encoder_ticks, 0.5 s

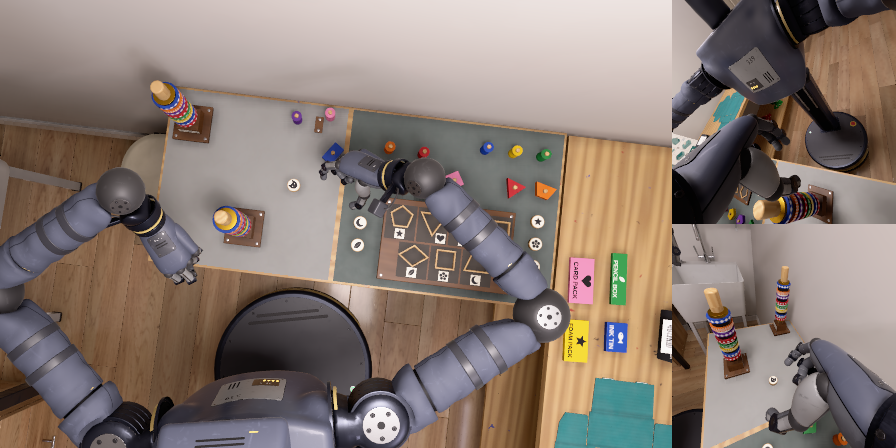R joints 96 67 -96 106 123 -52 -1, 485 -195 254, -31 39 -87, 78 62 0, 45, tips 14 5 121, 15 89 123, 7 43 74, -10 40 66, -21 39 59. L joints 96 37 -74 101 137 -104 -79, 378 117 346, 0 0 -100, 91 41 0, 46, tips 15 -16 124, 24 -77 125, 6 -77 125, -10 -40 66, -21 -39 59. Torso joints 727. Base. Camera 333 -174 1458, 7 -1 -100, -9 -100 0
3137,2813,961,3249,3442,1451,2035,45,14,5,121,15,89,123,7,43,74,-10,40,66,-21,39,59,3144,2468,1201,3199,3611,866,1154,46,15,-16,124,24,-77,125,6,-77,125,-10,-40,66,-21,-39,59,727,0,0,2048

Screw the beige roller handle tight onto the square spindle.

done
